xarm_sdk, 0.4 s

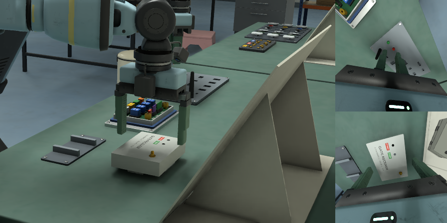R 679 -230 67, 1 0 -100, 100 5 1, 109. L 519 216 107, 1 -1 -100, -67 75 -1, 24. Base. Camera 1104 -1095 412, -39 87 -30, 90 43 5
right.set_servo_cartesian([679.4, -230.3, 67.0, 179.4, 0.0, 92.9])
right.set_gripper_position(845)
left.set_servo_cartesian([519.5, 216.3, 106.5, -179.6, 0.1, -138.3])
left.set_gripper_position(184)
base.move(0.0, 0.0, 0.0)

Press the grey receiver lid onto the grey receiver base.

right.set_servo_cartesian([679.2, -230.2, 67.4, 179.4, 0.0, 92.9])
left.set_servo_cartesian([523.6, 246.0, 109.3, -179.9, 0.0, -167.0])
base.move(-0.2, 0.2, 0.0)
